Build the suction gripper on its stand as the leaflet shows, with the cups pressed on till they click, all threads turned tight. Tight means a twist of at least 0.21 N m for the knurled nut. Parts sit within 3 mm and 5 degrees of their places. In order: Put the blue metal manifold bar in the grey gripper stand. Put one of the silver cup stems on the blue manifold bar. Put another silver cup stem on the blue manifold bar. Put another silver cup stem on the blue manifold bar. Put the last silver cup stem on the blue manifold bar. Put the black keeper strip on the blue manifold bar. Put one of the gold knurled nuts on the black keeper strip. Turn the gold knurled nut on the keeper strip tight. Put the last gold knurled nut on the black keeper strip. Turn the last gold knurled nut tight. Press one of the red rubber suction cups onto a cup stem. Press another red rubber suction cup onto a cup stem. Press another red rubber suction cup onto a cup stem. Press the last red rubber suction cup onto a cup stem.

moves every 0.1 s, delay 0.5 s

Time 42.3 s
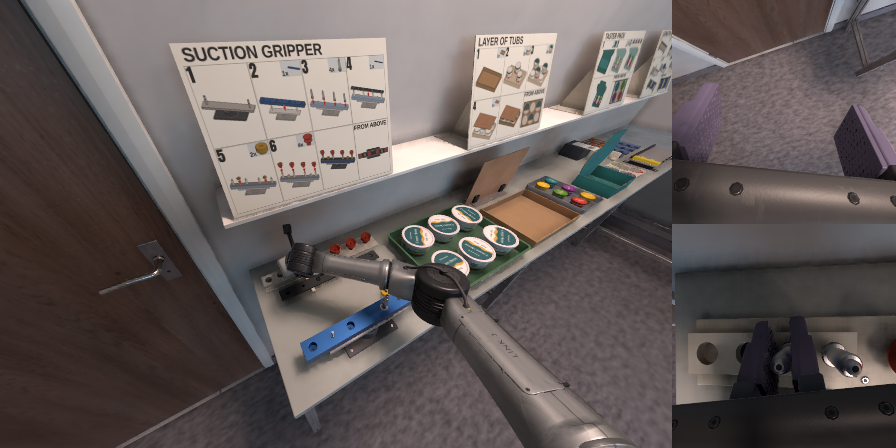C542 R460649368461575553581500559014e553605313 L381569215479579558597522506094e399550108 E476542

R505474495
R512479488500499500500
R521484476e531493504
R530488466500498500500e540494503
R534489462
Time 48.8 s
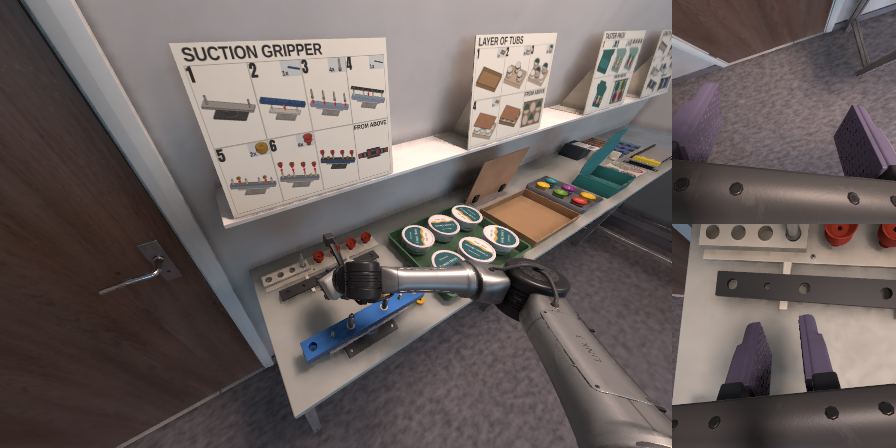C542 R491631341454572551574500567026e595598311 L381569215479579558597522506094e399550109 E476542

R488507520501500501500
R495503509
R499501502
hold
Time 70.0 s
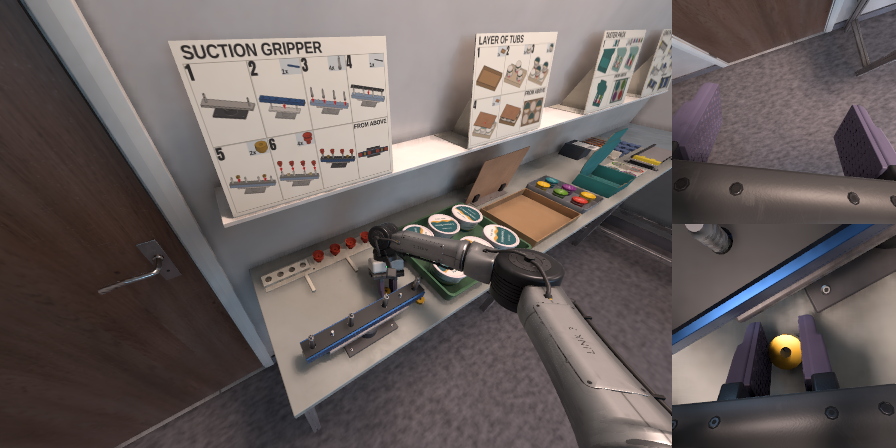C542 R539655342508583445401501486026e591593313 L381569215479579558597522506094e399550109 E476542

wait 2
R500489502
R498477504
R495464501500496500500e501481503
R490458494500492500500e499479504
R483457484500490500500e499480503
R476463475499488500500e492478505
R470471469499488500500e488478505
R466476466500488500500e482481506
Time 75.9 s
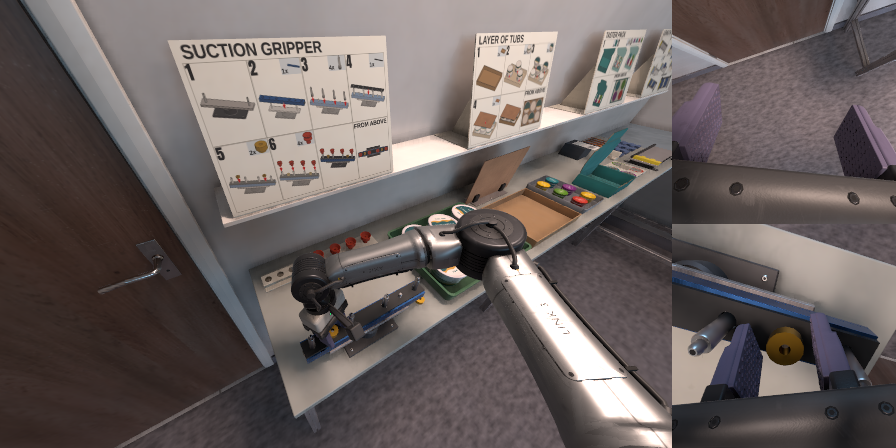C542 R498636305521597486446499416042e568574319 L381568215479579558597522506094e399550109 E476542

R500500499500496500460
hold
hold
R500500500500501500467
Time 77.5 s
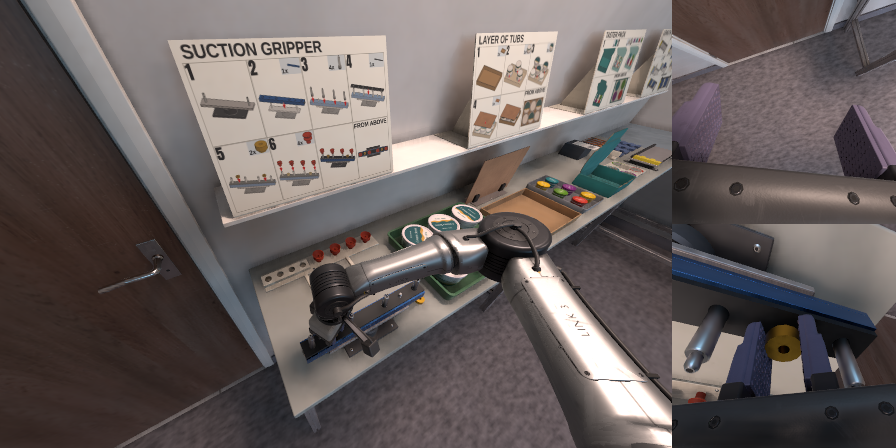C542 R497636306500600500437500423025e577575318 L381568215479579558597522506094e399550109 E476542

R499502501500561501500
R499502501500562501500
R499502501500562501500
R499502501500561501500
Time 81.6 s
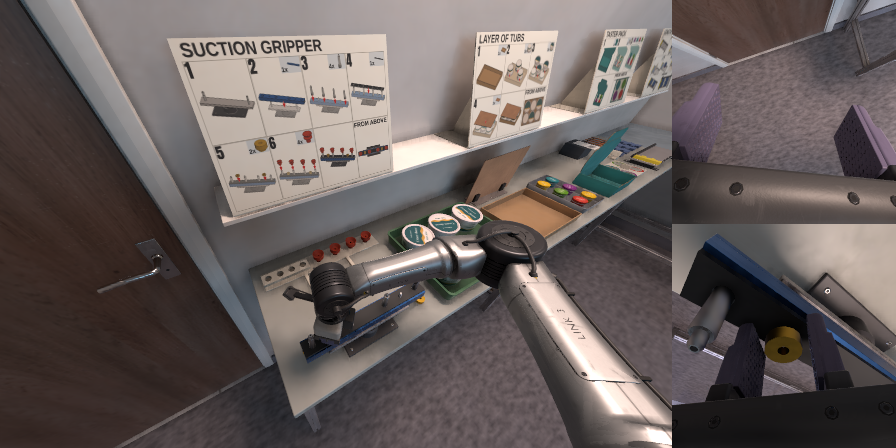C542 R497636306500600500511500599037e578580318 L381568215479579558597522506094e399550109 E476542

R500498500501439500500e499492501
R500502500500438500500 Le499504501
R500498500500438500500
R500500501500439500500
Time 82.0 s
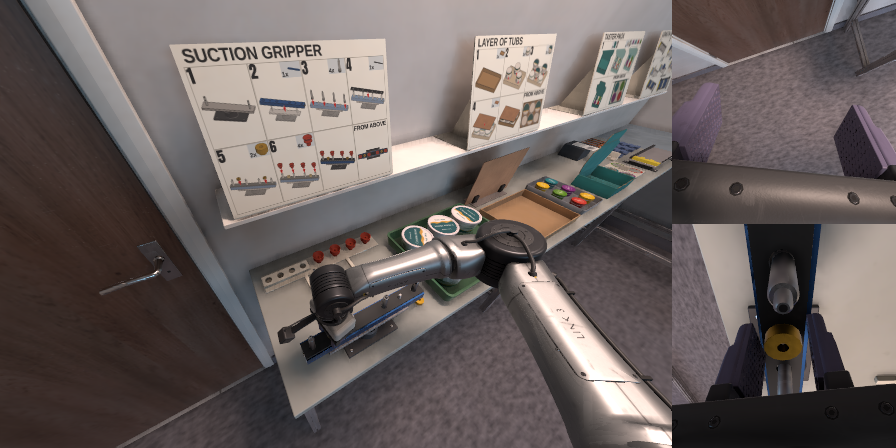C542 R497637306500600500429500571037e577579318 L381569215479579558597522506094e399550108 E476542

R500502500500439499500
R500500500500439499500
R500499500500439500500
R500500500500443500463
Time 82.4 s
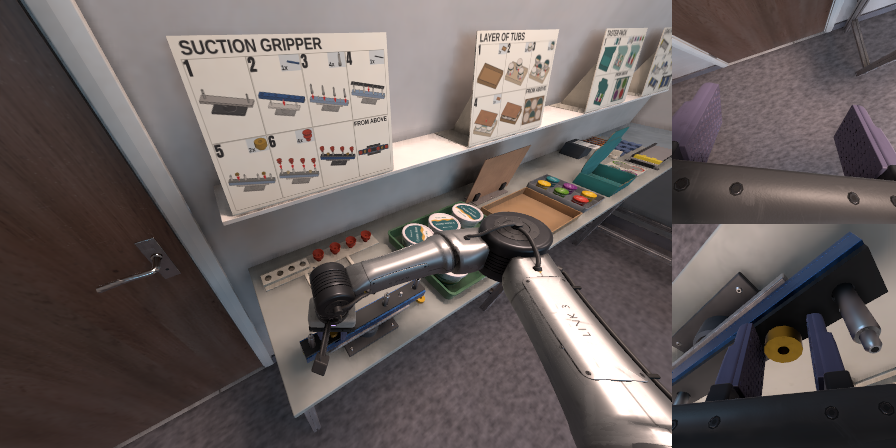C542 R497635306499600500401500489037e577575318 L381568215479579558597522506094e398550109 E476542

R500500500500463500500
hold
hold
R500500500500500500500
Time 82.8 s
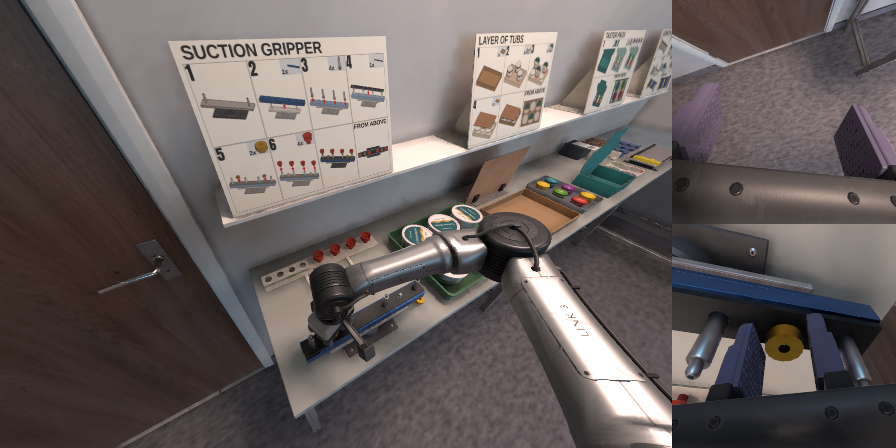C542 R497637306500600500446500416037e577575318 L381569215479579558597522506094e399550109 E476542

hold
hold
hold
R500500501501504500500
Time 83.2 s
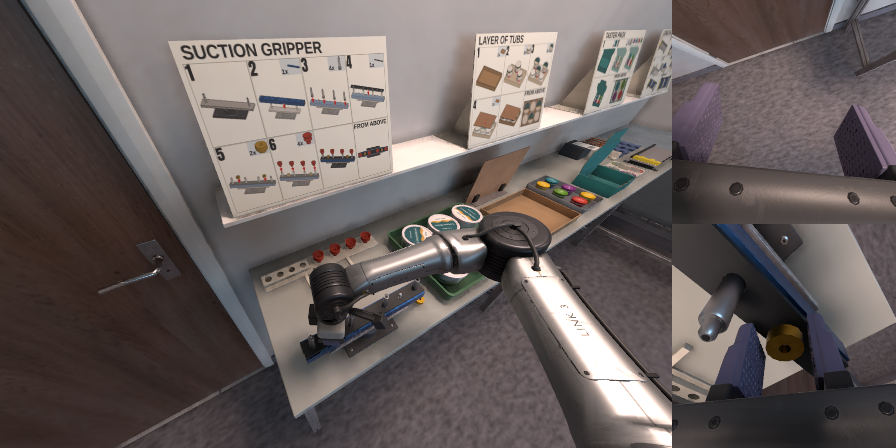C542 R497637306500600500497500400037e577575318 L381569215479579558597522506094e399550109 E476542

R500500501501525500500e500498501
R500500501500547500500
R500500501500558500500
R500500500500560500500
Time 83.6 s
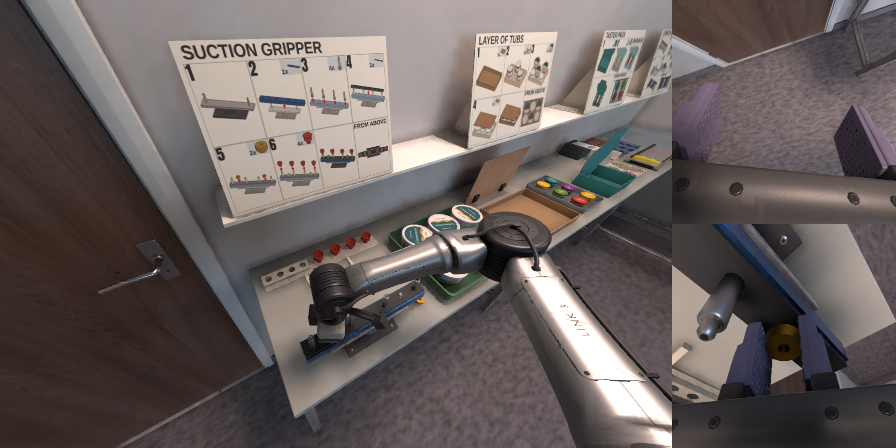C542 R497637306500600500498500400025e577575318 L381569215479579558597522506094e399550109 E476542

R500500500500561500500e500501500
R500500500500561500500
R500500500500561500500
R500500500500561500500
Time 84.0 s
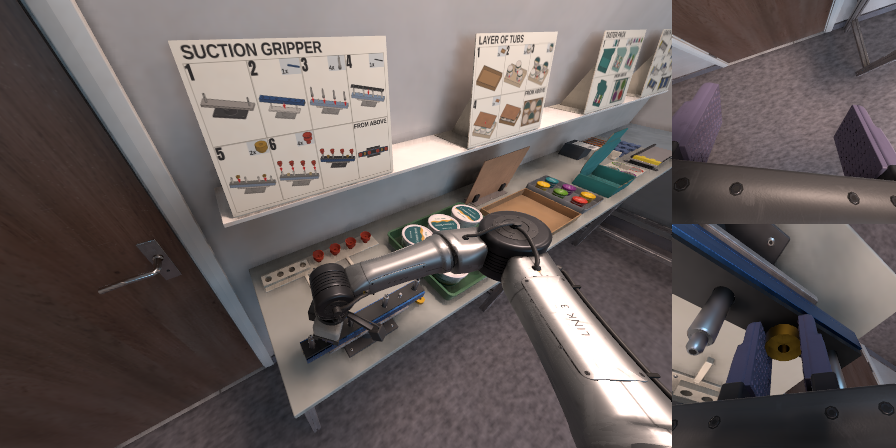C542 R497636306500600500464500407025e577574318 L381568215479579558597522506094e399550109 E476542

R499500500500561500500
R499500500500560500500e499502500
R499500500500561500500
R499500500500561500500
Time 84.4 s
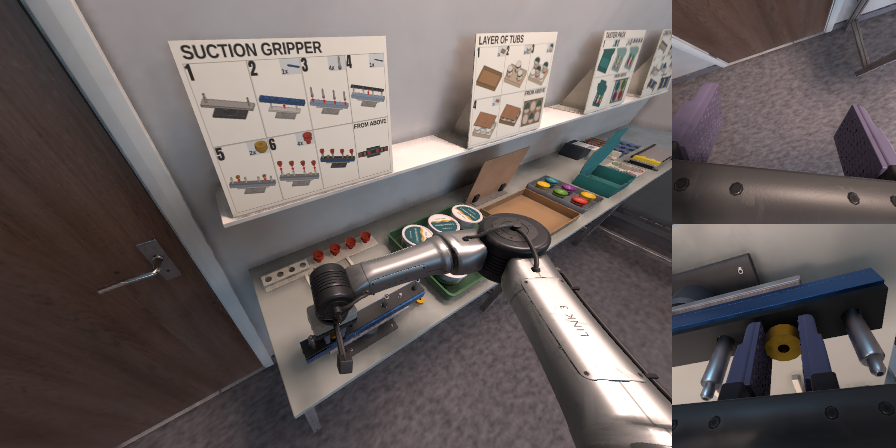C542 R497637306500600500405500469025e577576318 L381569215479579558597522506094e399550109 E476542

R499500500500561500500
R499500500500561501500e501501500
R499500500500561501500
R499500501500561500500
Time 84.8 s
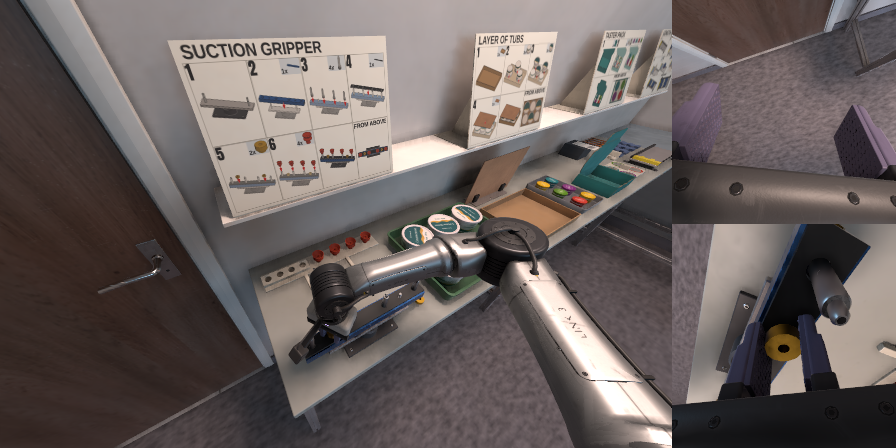C542 R497637306500600500416500554025e577578318 L381569215479579558597522506094e398550109 E476542

R499500501500561500500
R499500501500561500500
R499500501500561500500
R499500501500561500500e501502500
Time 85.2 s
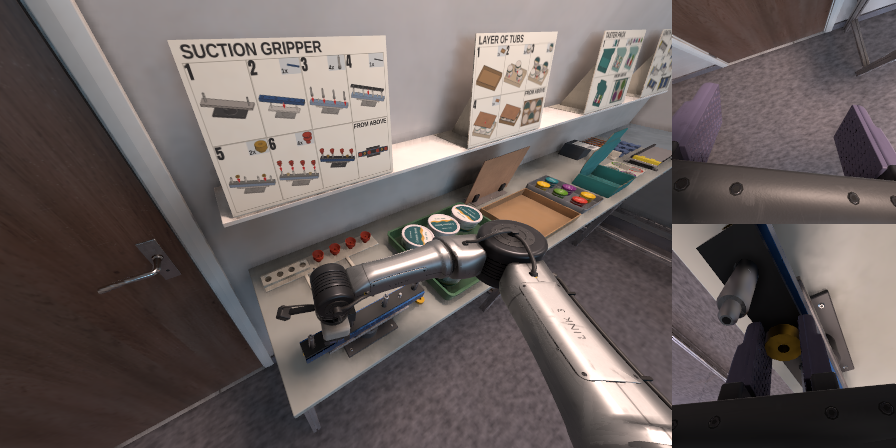C542 R497636306500600500488500599025e578579318 L381568215479579558597522506094e398550109 E476542

R499500501500561500500
R499500501500561500500
R499500502500561500500
R499500502500561500512
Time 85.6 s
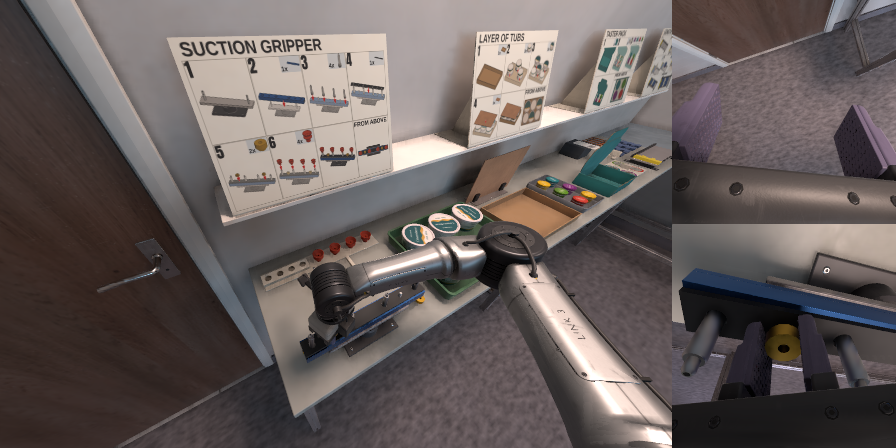C542 R497636306500600500570500572025e578580318 L381568215479579558597522506094e398550109 E476542

R500500502500561500500
R500500501500557500500e500504499
R500500500500536500500
R500500500500514500500
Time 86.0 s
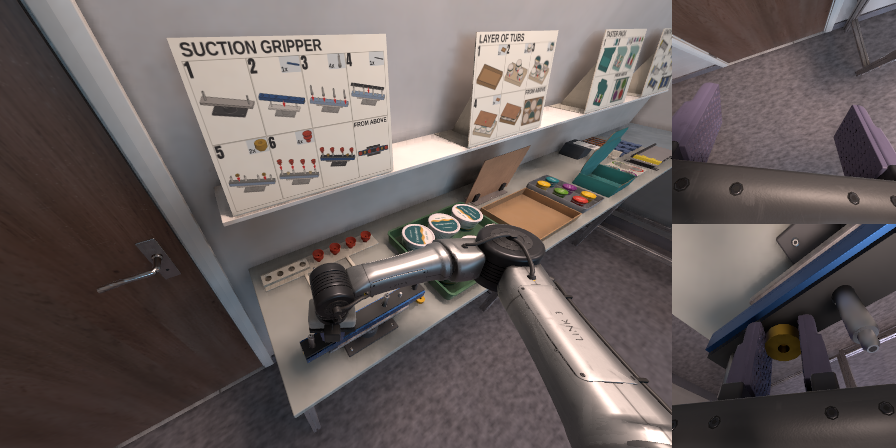C542 R497636306500600500600500492025e578582318 L381568215479579558597522506094e398550109 E476542

R500501500
hold
hold
hold
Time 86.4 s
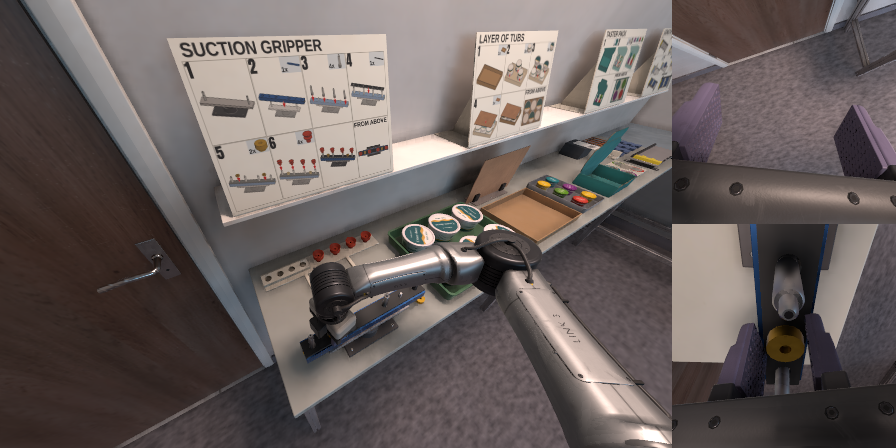C542 R497636306500600500558500419037e578585317 L381568215479579558597522506094e398550109 E476542

R500500500500475500500
R500500500500451500500
R500499500500440500500e500493501
R500499500500440500500
R500500500501439500500
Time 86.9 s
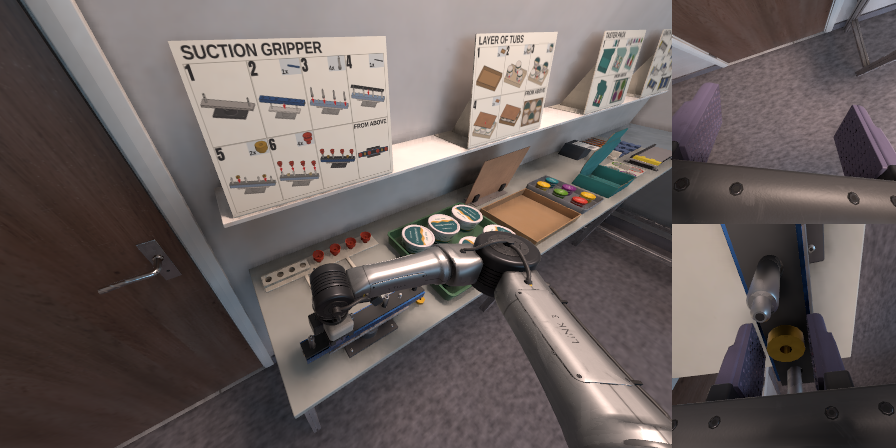C542 R497637306500600500548500412037e578586317 L381569215479579558597522506094e399550109 E476542

R500500499500439500500e501493501
R500500499500439500500
R500500500500439500500
R500500500500439500500
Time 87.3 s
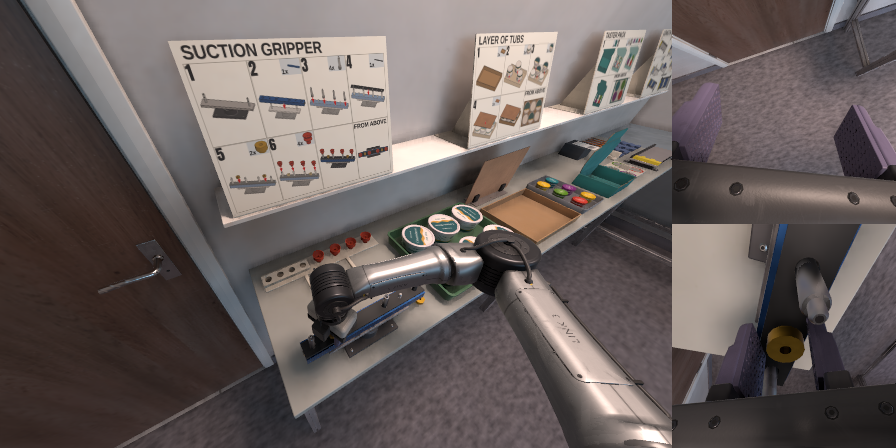C542 R497637306500600500587500451037e578584317 L381569215479579558597522506094e399550109 E476542

R500500500500439500500e499495500
R500500500500440500500
R500500500500440500500
R500500500500439500500
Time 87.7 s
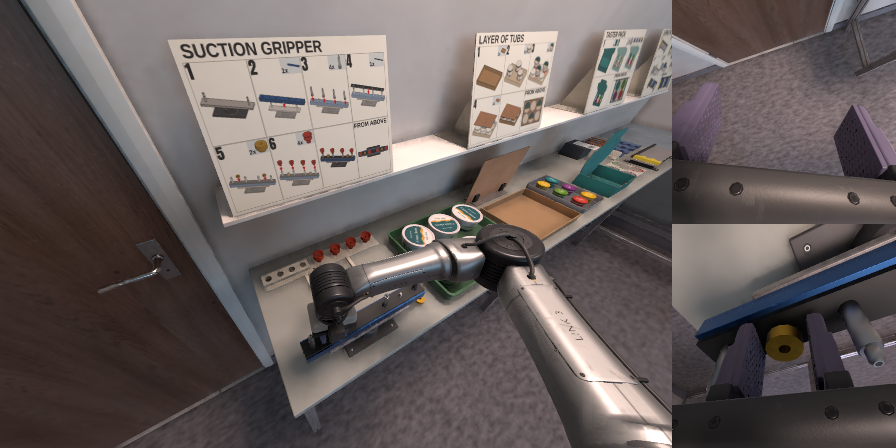C542 R497636306500600500593500537037e578581318 L381568215479579558597522506094e399550109 E476542

R500499500500439500500e500492501
R500500500500439500500
R500500500500439500500
R500499500500439500500
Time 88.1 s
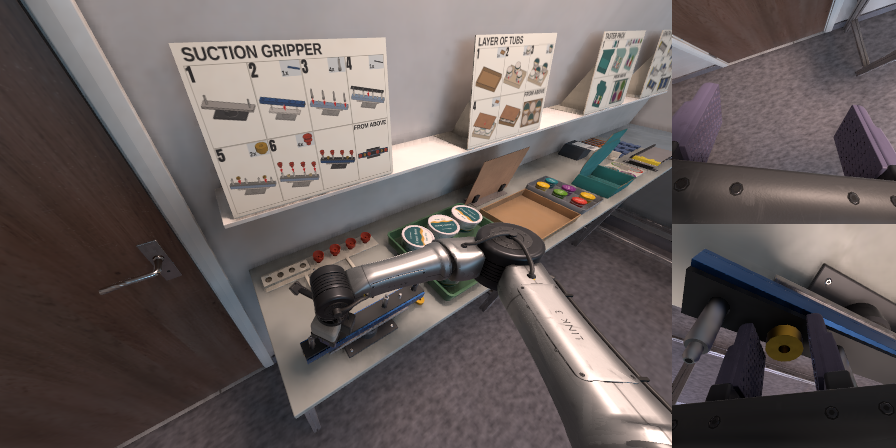C542 R497637306500600500531500595037e578581318 L381569215479579558597522506094e399550109 E476542

R500500500500439500500
R500500500500439500500e498495500
R500500500500439500500
R500500500501440500500
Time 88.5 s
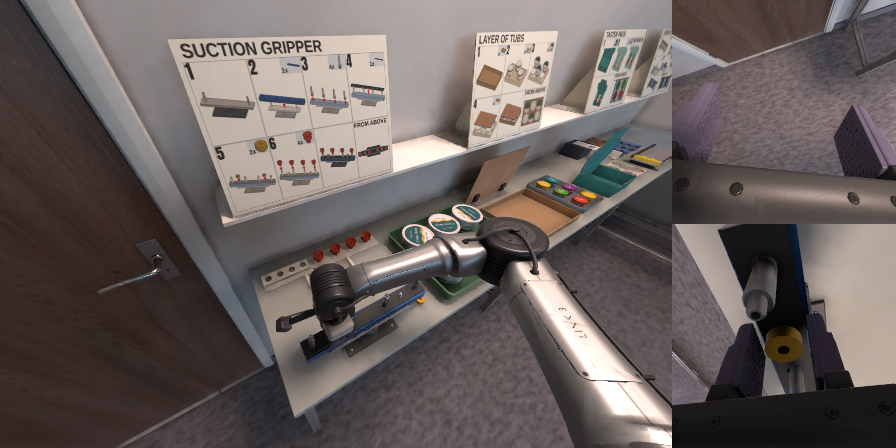C542 R497636306500600500446500584037e577577318 L381568215479579558597522506094e398550109 E476542

R500501500501440500500
R500500500500439500500e499493501
R500500500500439499500
R500499500500439499500
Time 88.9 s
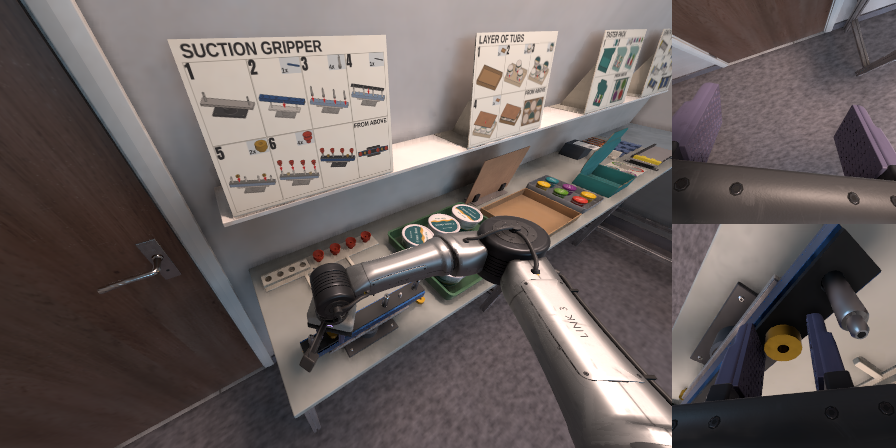C542 R497636306499600500401499511037e577577318 L381568215479579558597522506094e399550109 E476542

R500499500500444500463
R500500500500464500500
R500500500500486500500
R500500500
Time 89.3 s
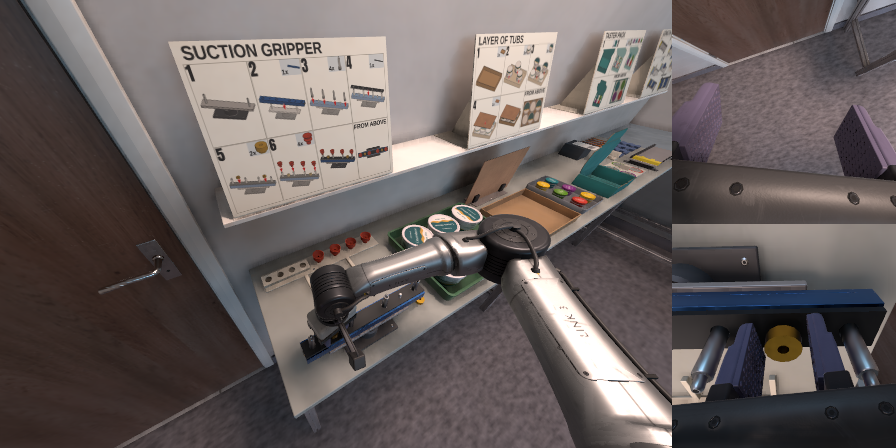C542 R497637306499600500429500430037e577575318 L381569215479579558597522506094e399550109 E476542

hold
hold
R500500500500504500500
R500500500500525500500
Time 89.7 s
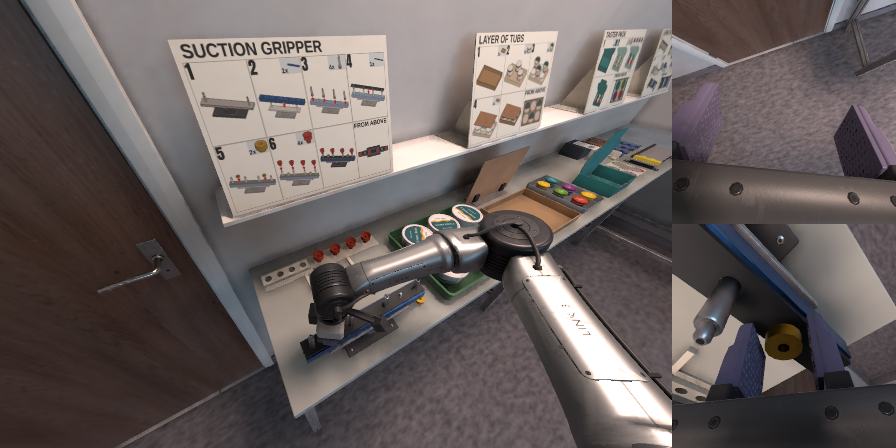C542 R497636306500600500495500400037e577574318 L381568215479579558597522506094e398550109 E476542

R500500500500547500500
R500500500500558500500e500501500
R500500500500561500500
R500500500500561500500
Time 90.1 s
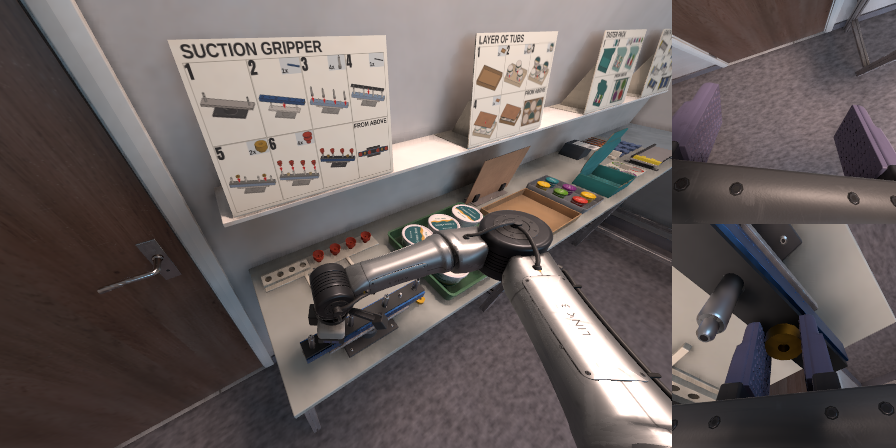C542 R497636306500600500497500400027e577574318 L381568215479579558597522506094e399550109 E476542

R500500500500561500500
R500500500500561500500e501502500
R500500499500561500500
R500500499500561500500
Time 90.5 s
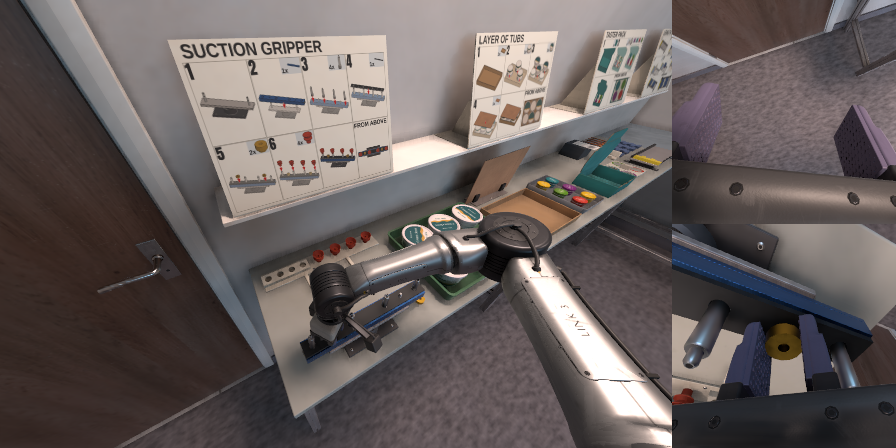C542 R497636306500600500444500417027e577575318 L381568215479579558597522506094e399550109 E476542

R499500499500561501500
R499500499500561501500e501501500
R499500500500561500500
R499500500500560500500
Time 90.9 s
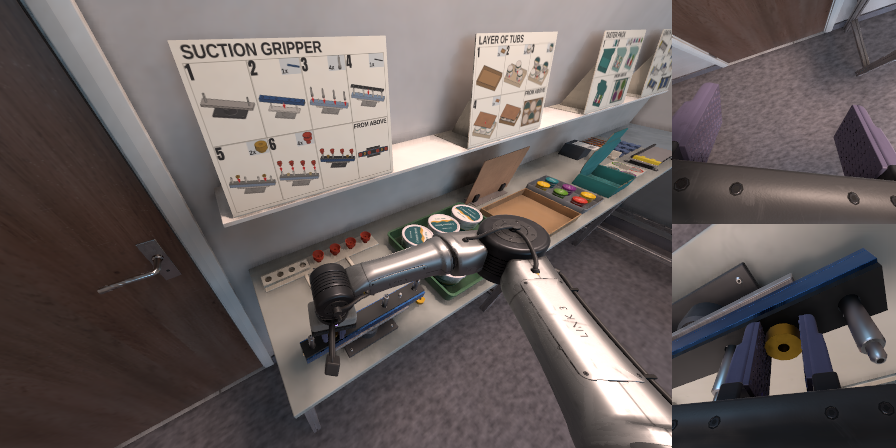C542 R497636306500600500400500491027e577576318 L381568215479579558597522506094e399550109 E476542

R499500500500561501500
R499500500500561501500
R499500500500561501500e501502500
R499500500500561500500 Le501498499
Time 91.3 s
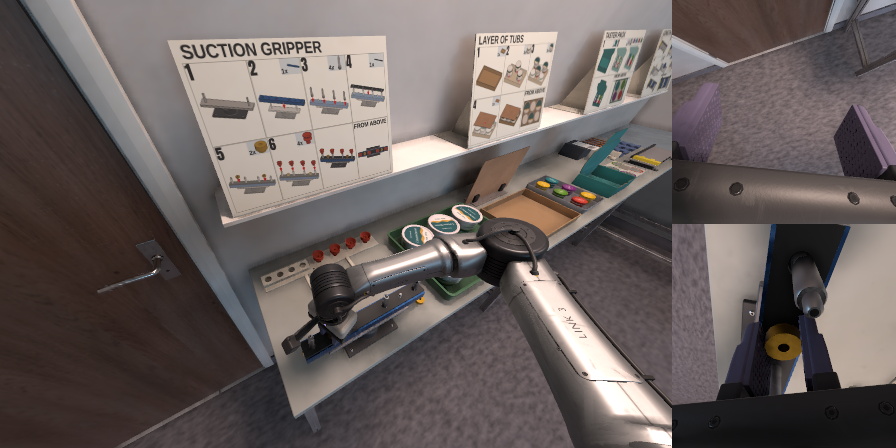C542 R497636306500600500430500572027e577578318 L381568215479579558597522506094e399550109 E476542

R499500500500561500500
R499500501500561500500
R499500501500561500500
R499500501500561500500
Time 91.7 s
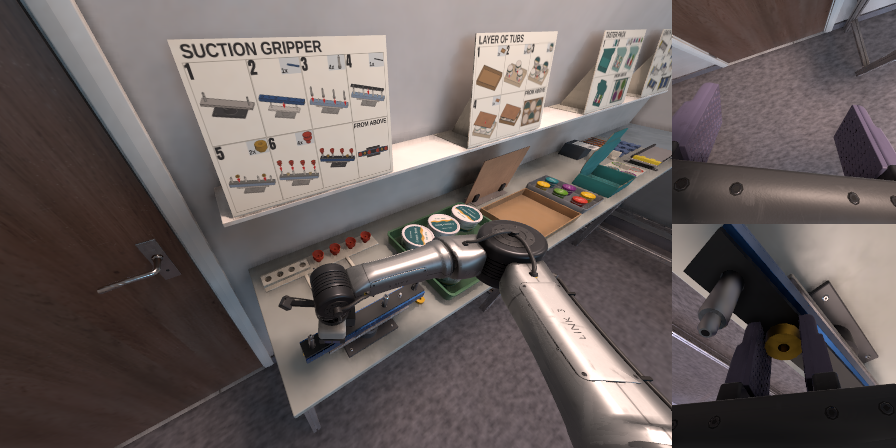C542 R497636306500600500511500599027e578580318 L381568215479579558597522506094e398550109 E476542

R499500501500561500500
R499500501500561500500
R500500501500561500511
R500500501500561500500e500505499
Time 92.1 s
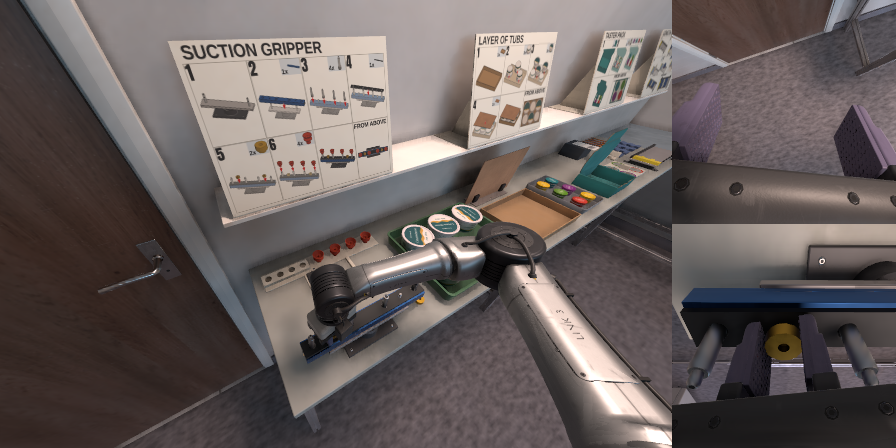C542 R497637306500600500584500555027e578581318 L381569215479579558597522506094e399550109 E476542

R500500501500557500500
R500500501500536500500
R500501500500514500500
hold
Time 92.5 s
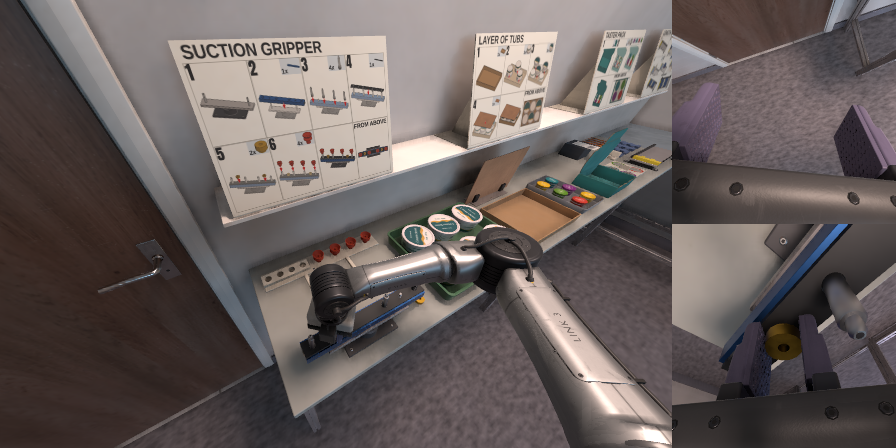C542 R497637306500600500595500469027e578584317 L381569215479579558597522506094e399550109 E476542

hold
hold
hold
R500499500500475500500
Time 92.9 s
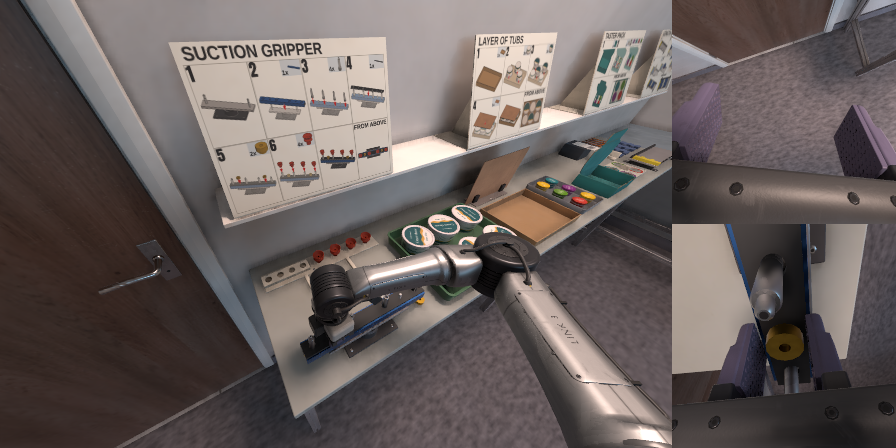C542 R497637306500600500549500413038e578586317 L381569215479579558597522506094e399550109 E476542

R500499500500450500500e499493501
R500500500500440500500
R500500500500440500500
R500500500500439500500e500493501
R500500500500439500500
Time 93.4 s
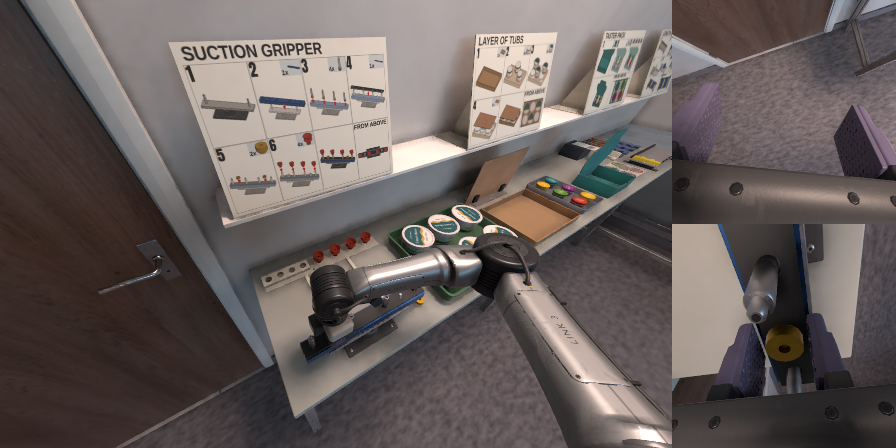C542 R497637306500600500547500412038e578587317 L381569215479579558597522506094e399550109 E476542

R500500500501439500500
R500499500500439500500
R500500500500439500500e501492501
R500500501500439500500
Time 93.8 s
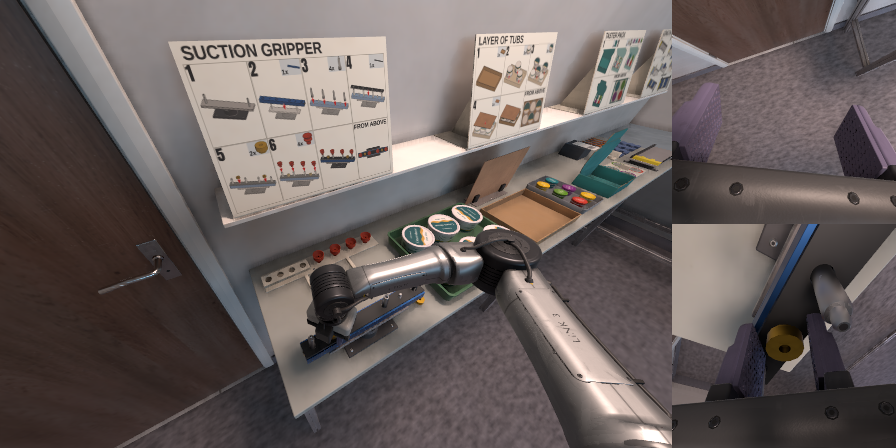C542 R497637306500600500596500471038e578584317 L381569215479579558597522506094e399550109 E476542

R500500500500439500500
R500499500500440500500
R500500500500439500500
R501500500500439500500e499494500
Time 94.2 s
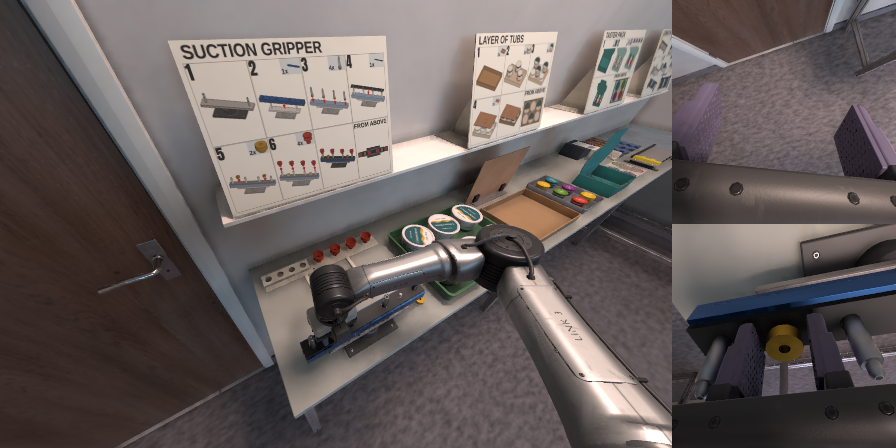C542 R497637306500600500583500556038e578582318 L381568215479579558597522506094e399550109 E476542

R500500500500439500500
R500500500500439500500
R500501500500439500500
R500500500500439500500e498495500
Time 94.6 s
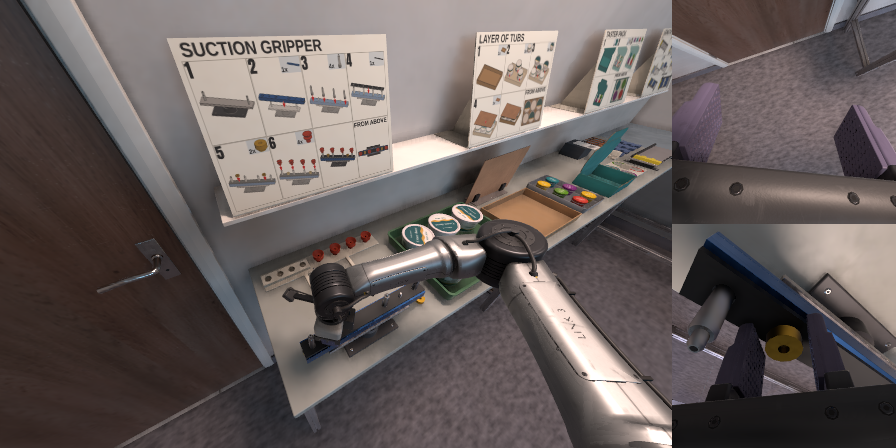C542 R497636306500600500509500600038e578579318 L381568215479579558597522506094e399550109 E476542

R500500500500439500500 Le500501499
R500500500501439500500
R500500500500439500500e498497500
R500498500500440500500
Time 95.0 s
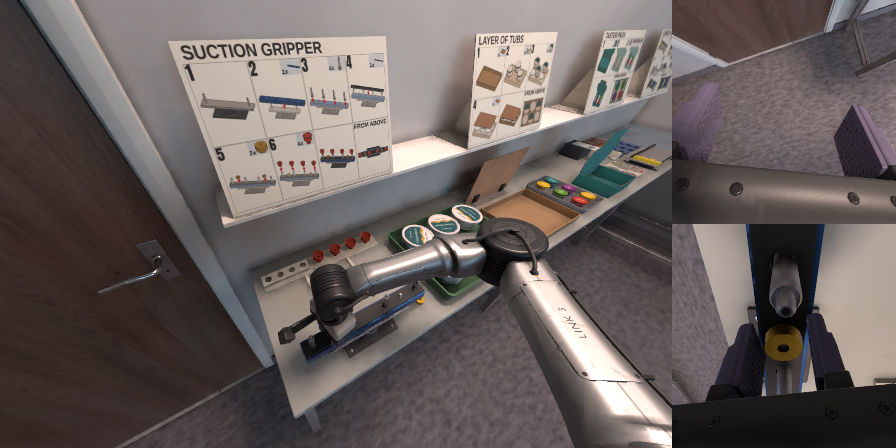C542 R497637306500600500428500570038e577578318 L381569215479579558597522506094e399550109 E476542

R500500501500440500500
R500501500500439500500
R500500500500439500500e499494501
R500500500501443500463
